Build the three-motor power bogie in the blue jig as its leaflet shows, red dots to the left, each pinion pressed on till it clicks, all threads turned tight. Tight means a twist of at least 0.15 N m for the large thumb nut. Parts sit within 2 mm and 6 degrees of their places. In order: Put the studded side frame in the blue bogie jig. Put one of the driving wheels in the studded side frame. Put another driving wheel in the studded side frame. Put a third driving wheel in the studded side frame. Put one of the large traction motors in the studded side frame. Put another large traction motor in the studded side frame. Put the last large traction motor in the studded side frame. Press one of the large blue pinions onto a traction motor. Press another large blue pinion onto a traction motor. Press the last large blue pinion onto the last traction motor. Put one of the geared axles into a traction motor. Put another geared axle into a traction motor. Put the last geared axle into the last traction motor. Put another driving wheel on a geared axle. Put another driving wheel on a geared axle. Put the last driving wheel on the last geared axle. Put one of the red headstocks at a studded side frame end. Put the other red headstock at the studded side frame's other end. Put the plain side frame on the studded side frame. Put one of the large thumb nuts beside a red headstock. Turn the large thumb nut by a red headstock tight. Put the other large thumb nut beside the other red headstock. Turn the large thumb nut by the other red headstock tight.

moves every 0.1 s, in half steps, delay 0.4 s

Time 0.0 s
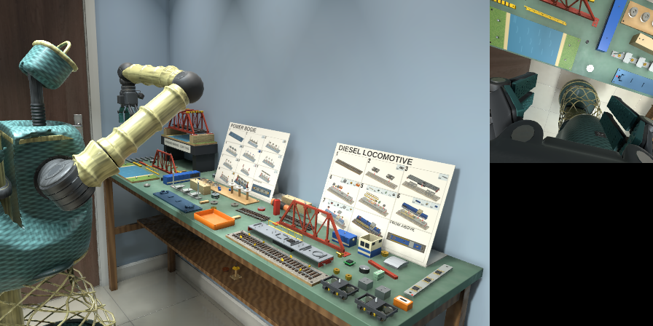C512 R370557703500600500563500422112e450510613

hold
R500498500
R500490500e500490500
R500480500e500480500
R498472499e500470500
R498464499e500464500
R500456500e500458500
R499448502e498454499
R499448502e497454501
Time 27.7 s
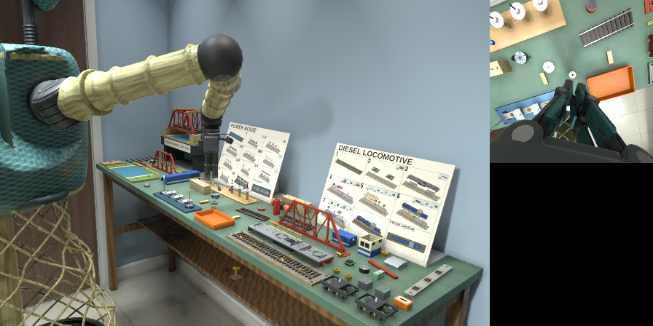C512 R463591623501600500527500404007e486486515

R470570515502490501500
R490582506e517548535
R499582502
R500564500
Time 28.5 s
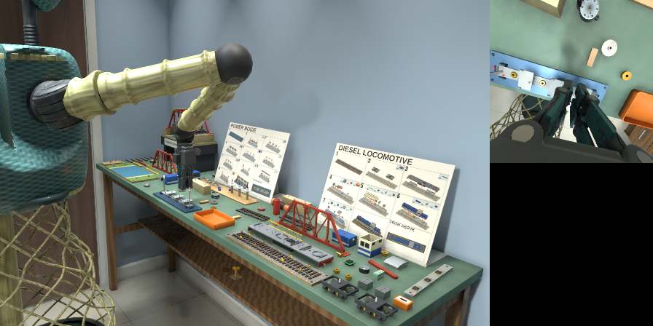C512 R444613633500600499562499421007e492493542

hold
hold
R502500501
R502502501
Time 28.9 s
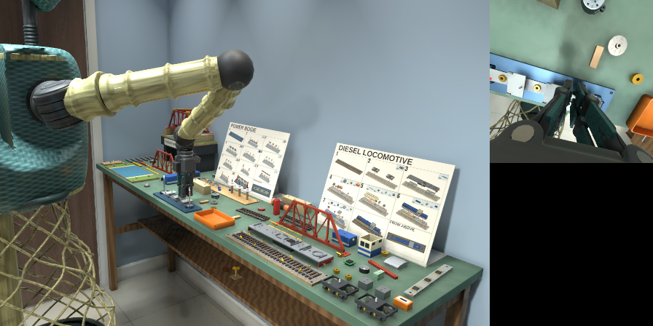C512 R444616633500600500562500421007e493494542

R502506501
R502508501
R500510500
R498512499
R500510500
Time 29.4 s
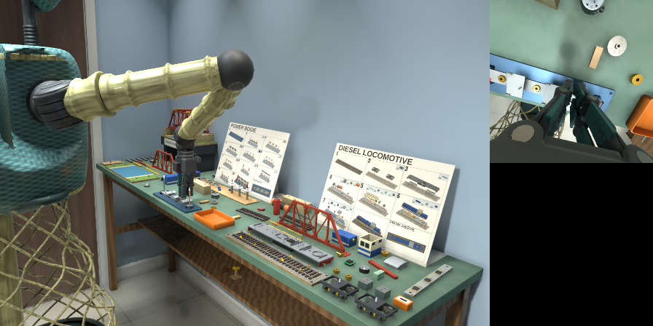C512 R445616633500600500562500421007e493495542

R499504502
hold
hold
R500500500500500500504
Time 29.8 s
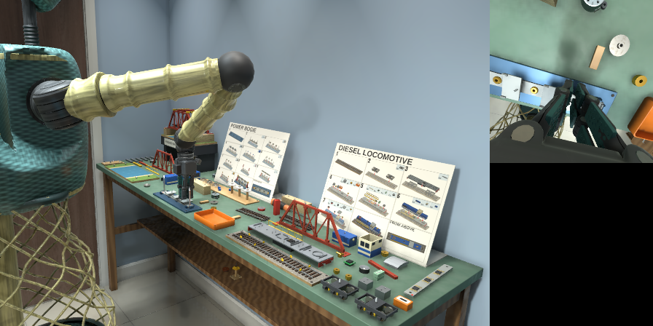C512 R445618633500600500562500421008e493496543

hold
R500498500
R498486499
R498466499
R500430500e491466472
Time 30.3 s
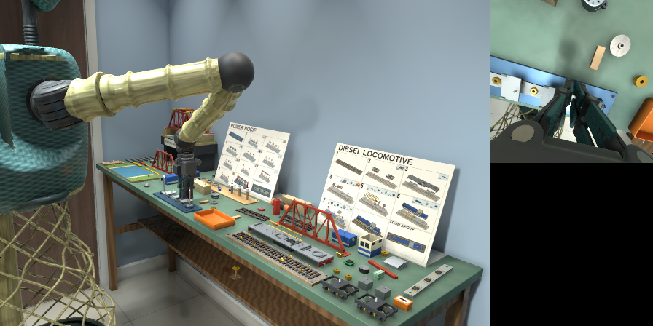C512 R445618633500600500562500421011e493496543

R503404502500500500538
R520404505500502500500
R543424509500508500500
R580452518499518502500
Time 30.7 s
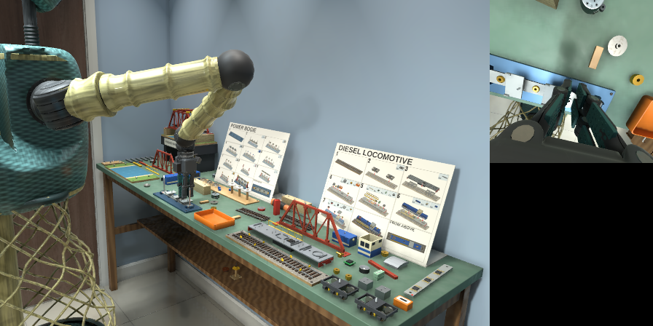C512 R445613633500600500562500421012e492492540

R605480521499528502500
R610502522500530500500e503514488
R597514519498528499500e506520497
R568540514499516497500
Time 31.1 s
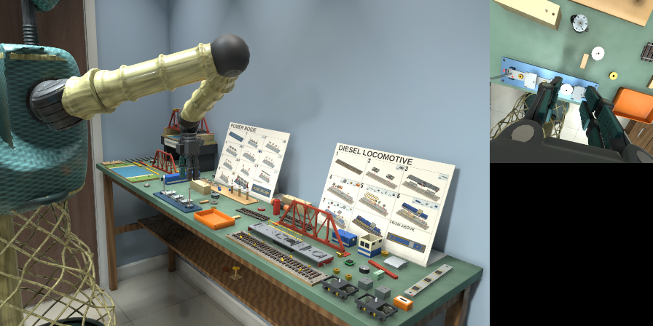C512 R455594635500600500556500417050e489484531

R534566508501506498500
R511566504
R502548501
R498526499
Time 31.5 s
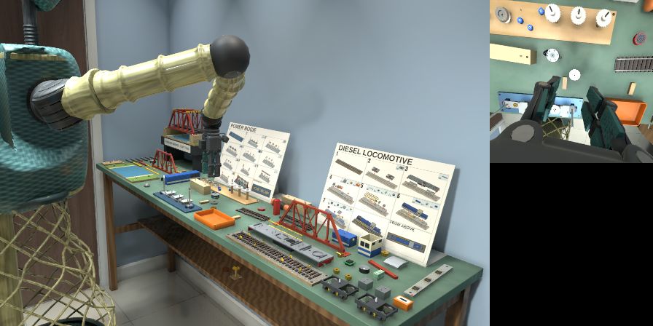C512 R474596639499600500540500408050e490488531

hold
hold
hold
hold
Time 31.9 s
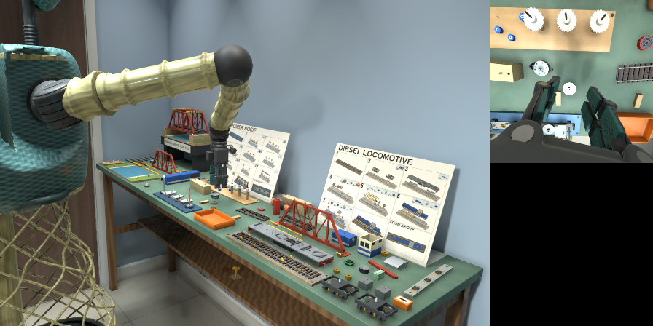C512 R477608639499600500539500408050e492492534

R497516501500500500466
R496534502
R498552503
R499560502
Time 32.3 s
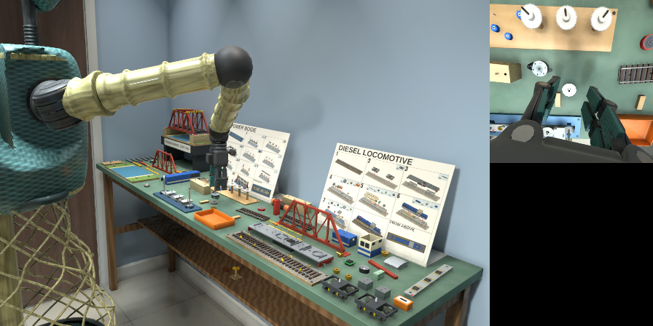C512 R477608639500600500539500408050e492492534

R500548500
R498528499
R498512499
R498506499
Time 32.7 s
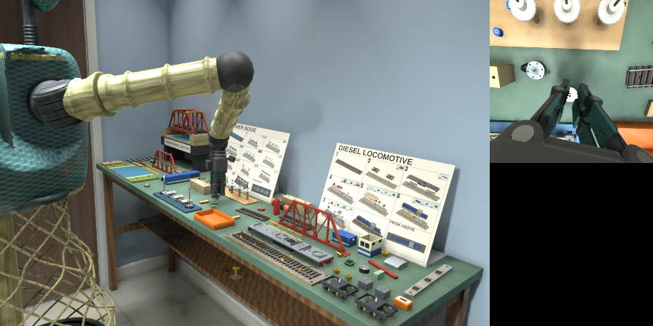C512 R476619639500600500539500408016e493497538

hold
R500502500500500500492
R500502500500500500492
R499504502500500500487
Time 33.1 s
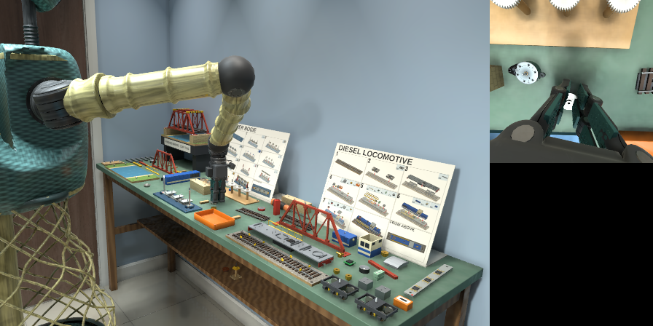C512 R476623639500600500539500408016e494499539

hold
hold
hold
hold
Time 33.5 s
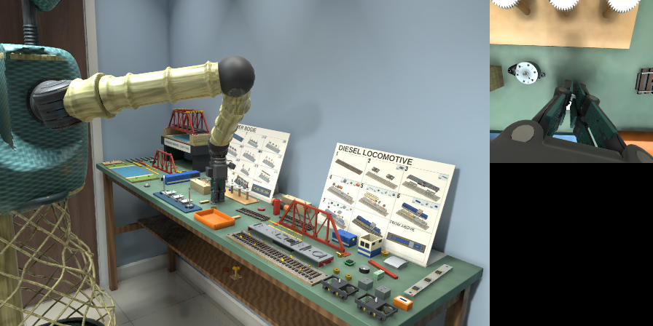C512 R476623639500600500539500408008e494499539

hold
R500486500
R498462499
R497426501
R497398501e487454467
R490388501e485456470
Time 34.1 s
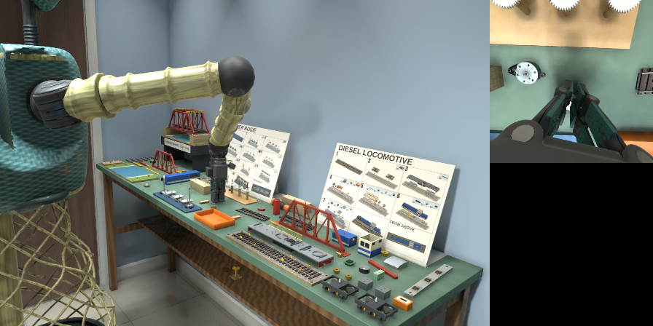C512 R477622639500600500539500408007e493498539

R475396504498498499500e486456476
R446426510498492499500e489462503
R413456515499486502500
R391482518499478502500
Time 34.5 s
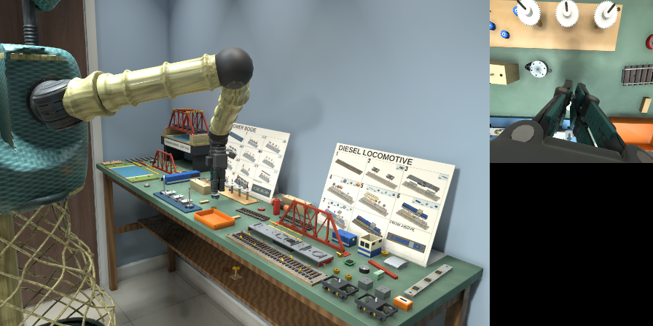C512 R476605639500600501539501408007e491490532

R380494521500474500500
R381504519500476500500
R393514517499478502500
R424540512499486502500
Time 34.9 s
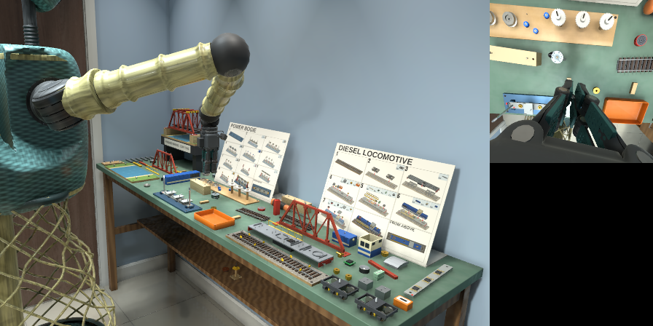C512 R462591641500600500546500411007e489482537

R457566507
R482582503e515552538
R496584500
R500570500502500501500
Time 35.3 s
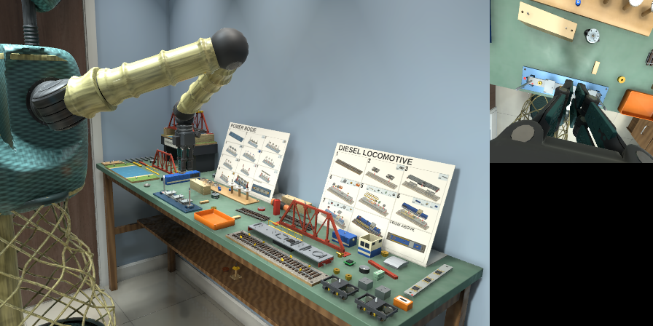C512 R437595645501600499561499421007e489480553

R500546500
R500522500
hold
hold
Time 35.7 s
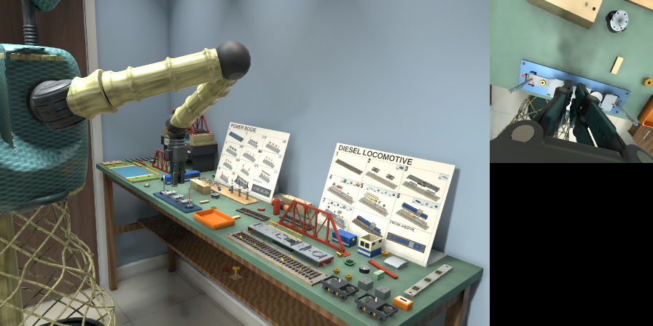C512 R434612646500600500562500421007e491491561

hold
hold
hold
R498502499
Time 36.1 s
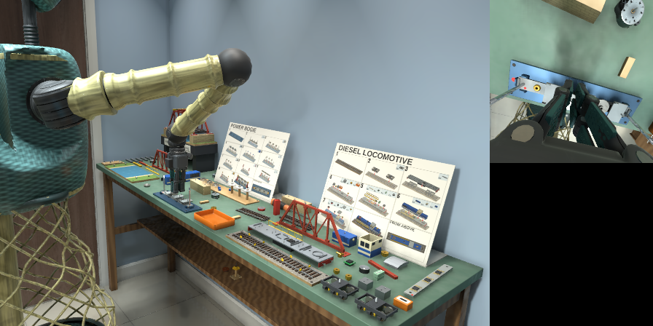C512 R434615646500600500562500421007e492492562

R498506499
R499508502
R499510502
R500510500
R500508500
R500506500
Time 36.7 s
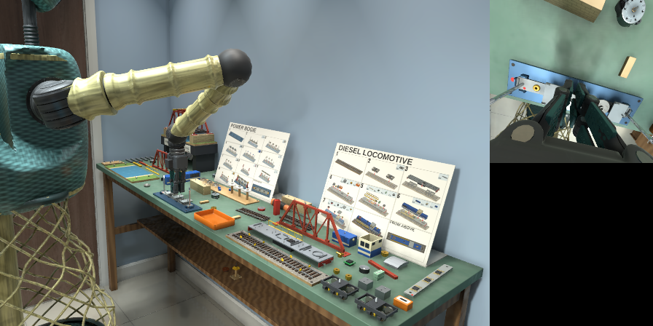C512 R434617646500600500562500421007e492493562

hold
hold
hold
R497500501500500500510
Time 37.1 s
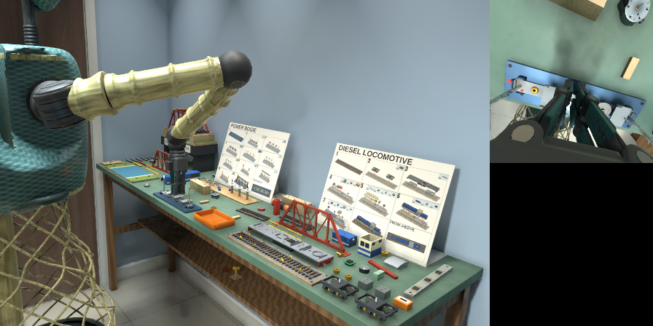C512 R434618646500600500562500421007e492494563

R497500501500500500504
R500490500
R500476500
R500448500
R499414502e490452469
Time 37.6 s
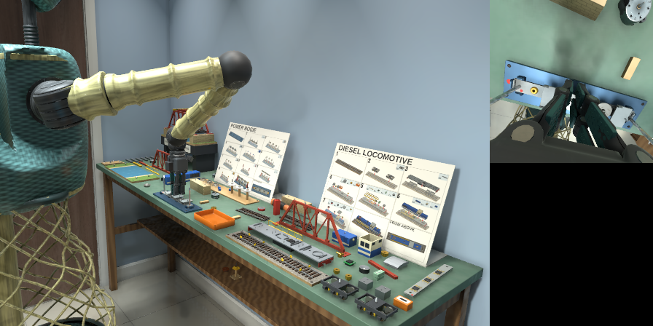C512 R434618646500600500562500421012e492494563

R490402510500496500540e487448479
R474414525500488500540e484452507
R457442547498470499540e483466550
R439472571498446499536
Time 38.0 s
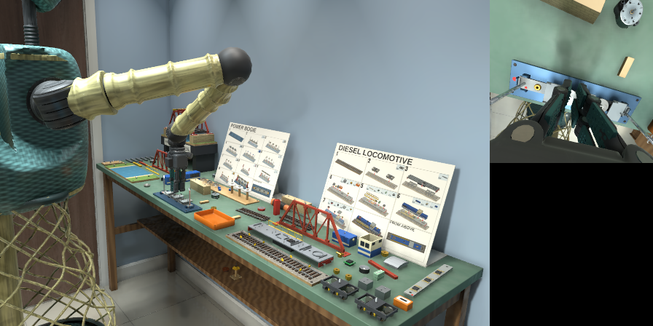C512 R434610646500600500562500421012e491487559

R426490584499428502500
R421498586499418502500
R421500586500412500500
R422502587500410500500
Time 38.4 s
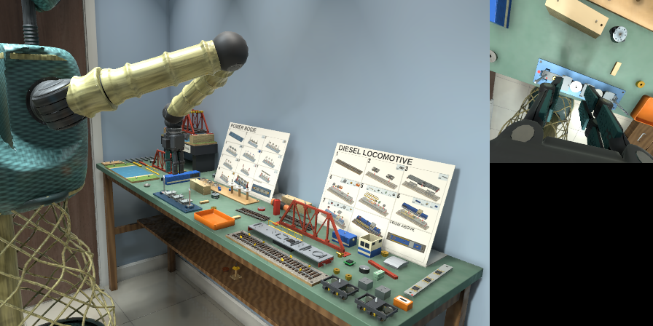C512 R427594653501600500574500433059e487480568

R422502587502410501500
R422500584502412501500
R426504580502422501500
R432512574502434501500
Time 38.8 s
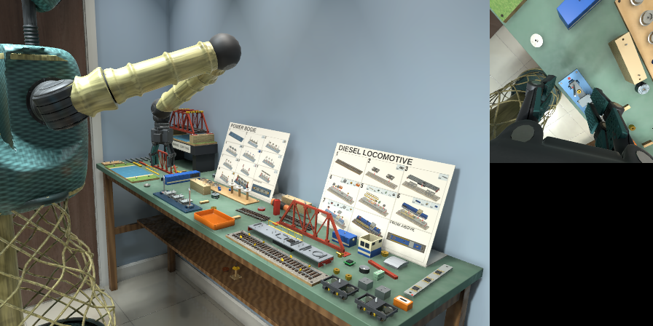C512 R410593672500600499599499489064e480481594

R448530558502454501500
R469558533
R488566514502496501500
R499556502
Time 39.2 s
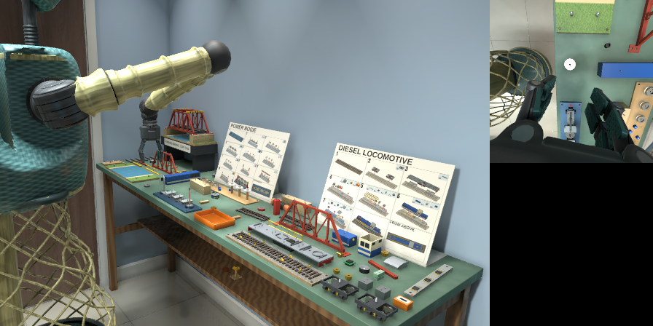C512 R392594692500600499584500554064e471486615

R501534498
R501514498
hold
hold
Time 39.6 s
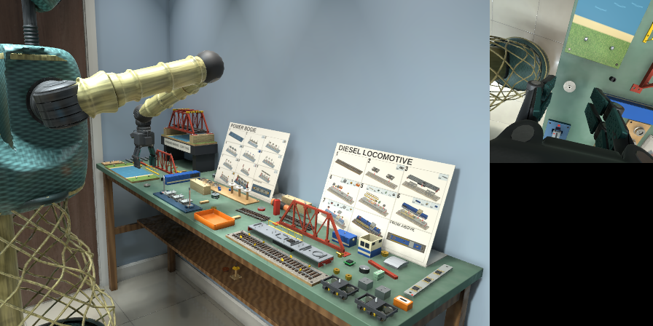C512 R388606697500600500578500562064e468494624

R500500500
hold
hold
R503502499500530500500
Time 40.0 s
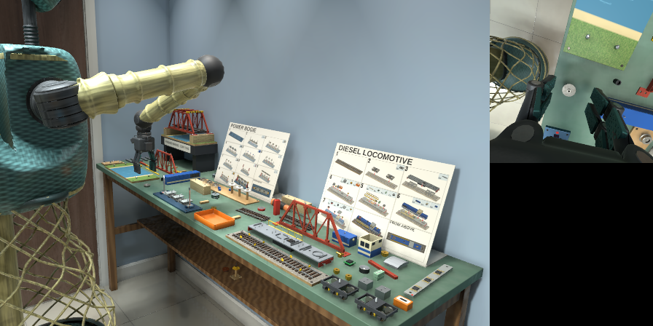C512 R388608697500600500579500562064e468495624

R506504501500562500500e500502500
R508506502500582500500
R509508501500586500478
R509514501500570500500
R506524501500548500500
R504548500500524500500
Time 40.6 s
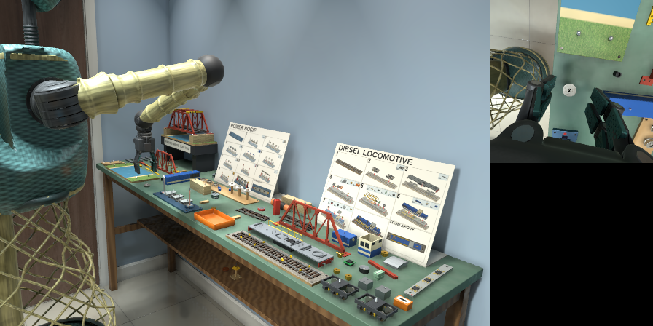C512 R389609697500600500594500535064e468495624

R502564501500508500500
R499552502
R498532499
R500514500
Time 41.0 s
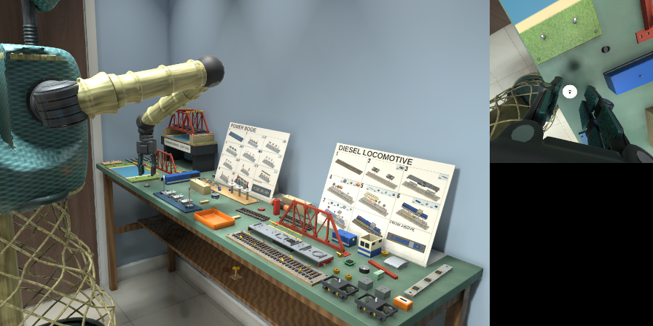C512 R391614697500600500599500489042e468498625

R500506500501500498484
R500502500
hold
hold
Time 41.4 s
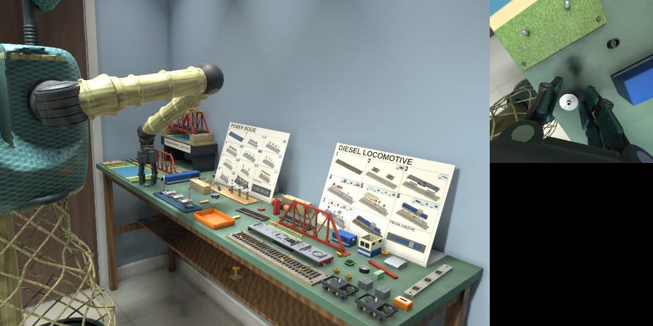C512 R391624697500600500599500488042e467503627

hold
R500500500500500500492
hold
hold
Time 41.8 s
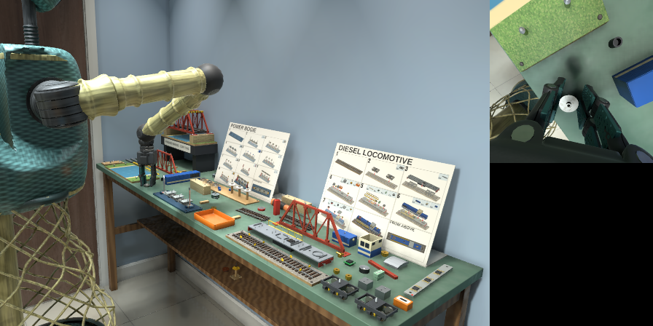C512 R391624697500600500599500488032e467503627

hold
hold
R501500498
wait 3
R500484500
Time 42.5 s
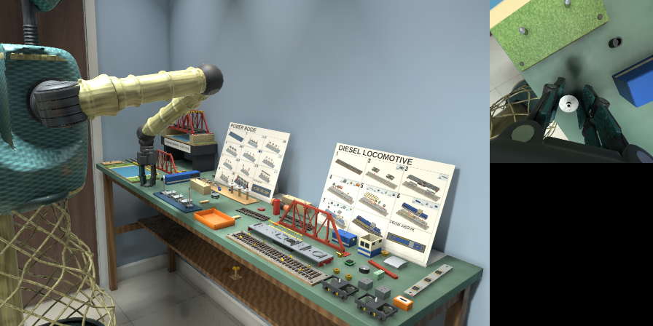C512 R391624697500600500599500488032e467503627

R500460500
R500426500e507462479
R497398501
R497388501
R500390500
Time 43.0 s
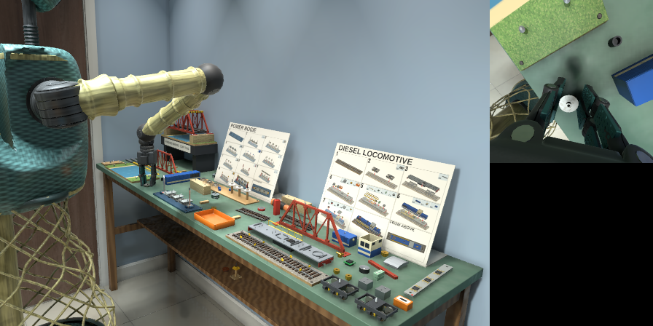C512 R391622697500600500599500488032e467500626

R498416499
R498448499
R500478500
R501494503
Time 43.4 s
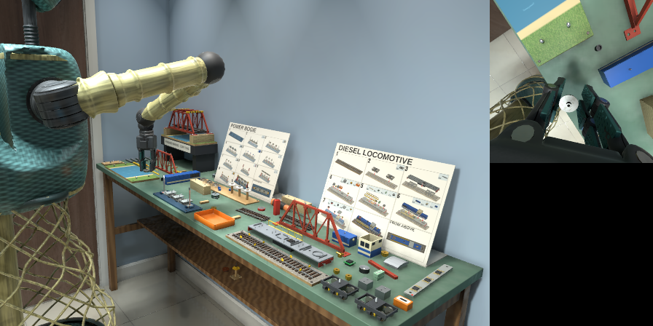C512 R391597697500600501599500488032e468487620

hold
hold
B499500500
B493500500
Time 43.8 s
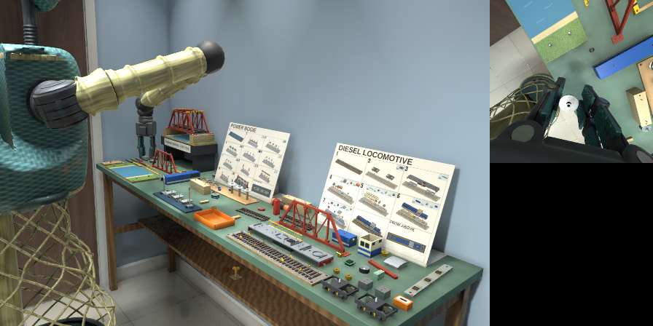C512 R391590697500600500599500488032e468483618

B482500500
B470500500
B458500500
B449500501
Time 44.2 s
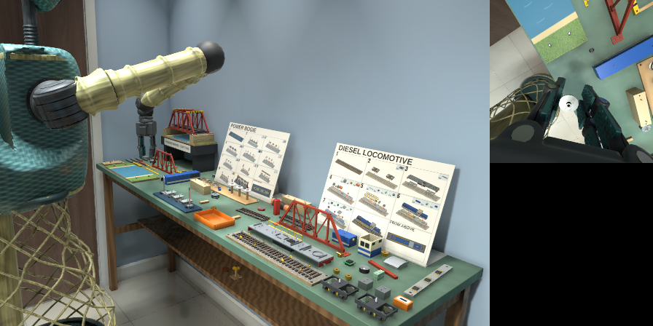C512 R391590697500600500599500488032e467483617

B443500501
B439500501
B437500500
B439500500
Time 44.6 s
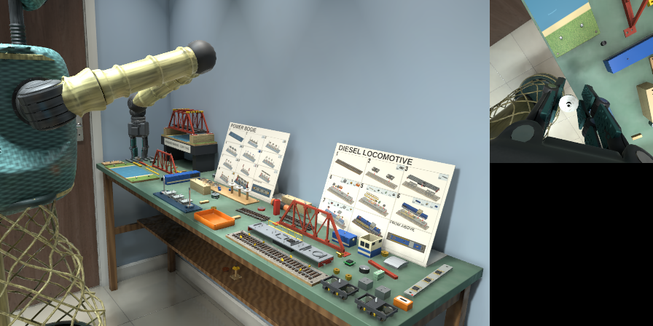C512 R377590685500600500599500488032e454483606

B444500500
B451500501
B461500501
B473500500
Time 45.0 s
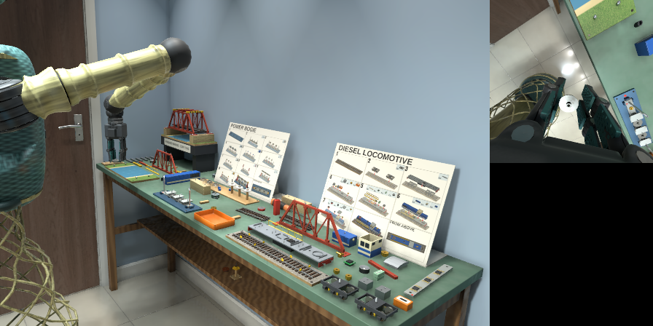C512 R355590668500600500599500488032e433483589

B486500500
R503502502499500502500 B496500506
B500500521
B501500538
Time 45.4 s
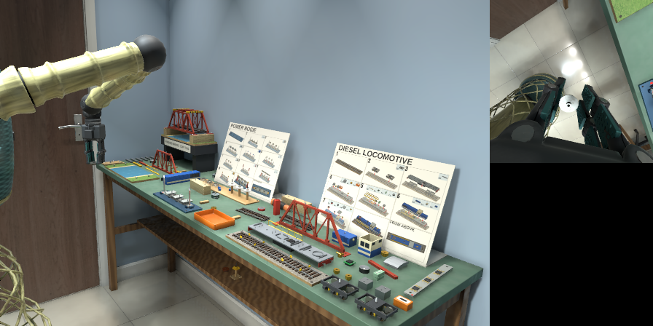C512 R342590658501600501599499488032e420483579

R494500503 B501500550
B501500554
B500500549
B500500534
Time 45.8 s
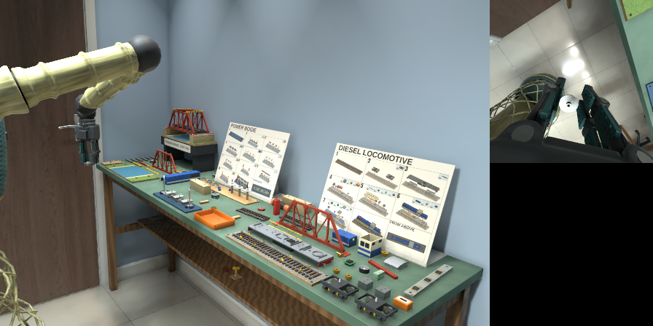C512 R334590661499600500600501494032e417484587

B500500515
R504498498
R504498498
hold
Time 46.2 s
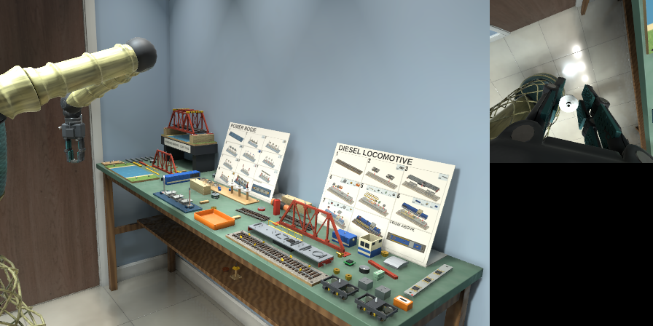C512 R317590669500600500600500507032e408484608

hold
R514500499500518500500
R532500497500536500500
R542500494500552500500
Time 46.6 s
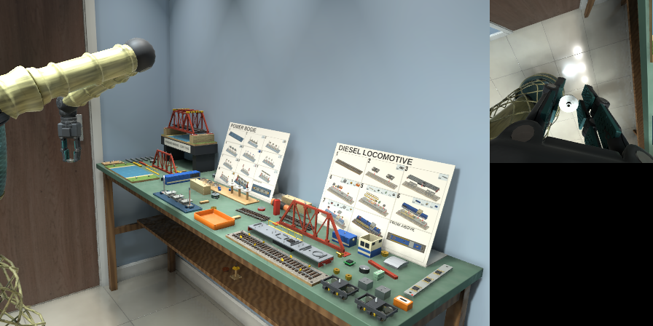C512 R316590669500600500600500509032e408484608

R548500493500562500500
R551500495500568500500
R551500495500572500500
R551500495500576500500
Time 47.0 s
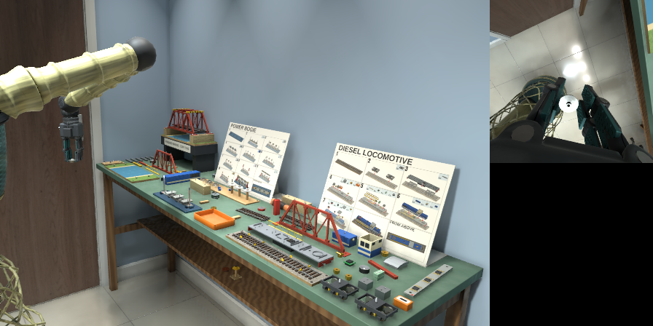C512 R320590669500600500600500490032e411482604

R550502494498578499500
R550500494498580499500
R551500495500582500500
R551500495500586500500
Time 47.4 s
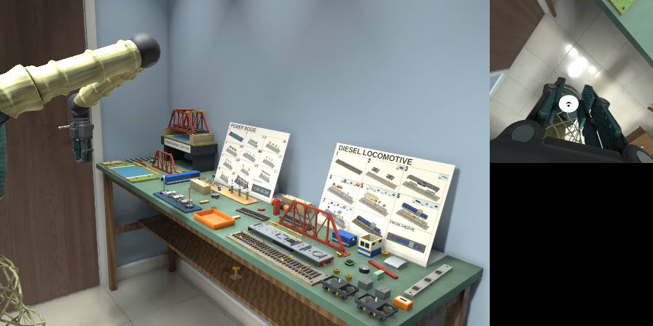C512 R333591667500600500576501435032e416479597

R551500495500588500500
R550500497501588498500
R549500496501590498500
R550500494500592500500
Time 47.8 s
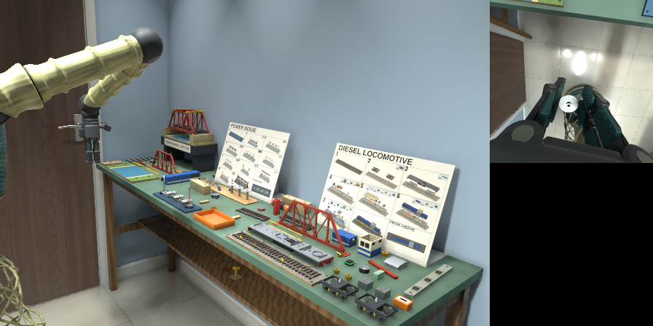C512 R344591666499600500523500403032e419475591

R551500495500594500500
R551500495500594500500
R551500495500594500500
R550500494500594500500
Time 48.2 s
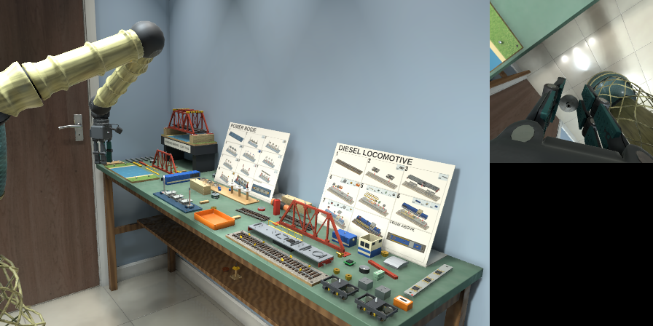C512 R355591665500600500456500410032e421470585

R550500494500594500500
R551500495498592499500
R551500495498594499500
R550500497501594498500e488468489
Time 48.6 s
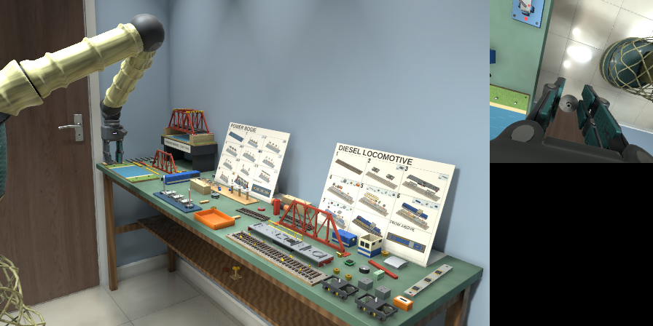C512 R367591664500600500408500461032e421465580

R549500496501592498500e485468489
R550500494500590500500e486472492
R550500494500588500500
R550500497500588500500
